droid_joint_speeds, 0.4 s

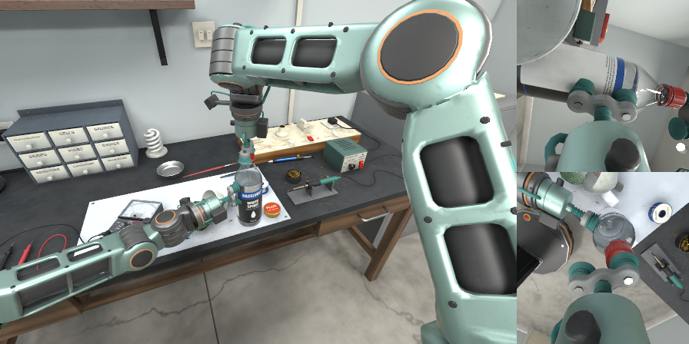R joints 141 7 38 73 65 -59 86, 593 -170 243, 2 0 -100, 87 -50 2, 0. L joints 84 18 75 88 -18 -3 -5, 604 -143 122, 29 -96 3, -1 3 100, 0. Torso joints 496. Camera 130 -26 551, 76 -28 -59, -35 -94 0

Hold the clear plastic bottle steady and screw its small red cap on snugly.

[-0.03, -0.01, 0.08, -0.04, 0.10, 0.04, 0.27, 1.00, 0.00, 0.02, 0.00, 0.02, -0.01, 0.00, -0.01, 1.00, 0.000]
